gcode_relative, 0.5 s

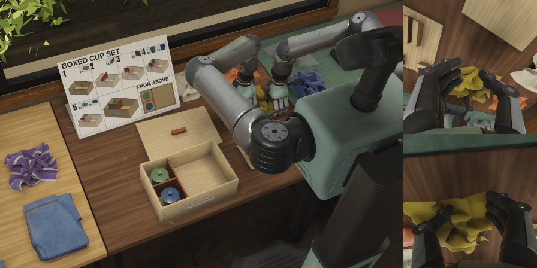R 567 -148 18, 0 0 -100, -100 -1 0, 62, tips 0 -41 145, 23 39 146, 0 39 146, -23 38 146. L 545 25 106, 1 0 -100, 94 35 1, 32, tips 0 26 145, 23 -24 147, 0 -24 147, -23 -24 147. Base. Camera -526 773 1554, 55 -30 -78, -42 -90 5

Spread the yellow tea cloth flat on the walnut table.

T1 G91 G1 X0.4 Y0.0 Z17.7 A0.0 B0.0 C0.0 S63.9
T1 M100 (thumb) 0.0 -3.4 -0.1
T1 M100 (index) 0.0 3.7 0.0
T1 M100 (middle) 0.0 4.4 0.0
T1 M100 (ring) 0.0 4.1 0.1
T2 G91 G1 X0.0 Y0.0 Z0.0 A0.0 B0.0 C0.0 S32.2
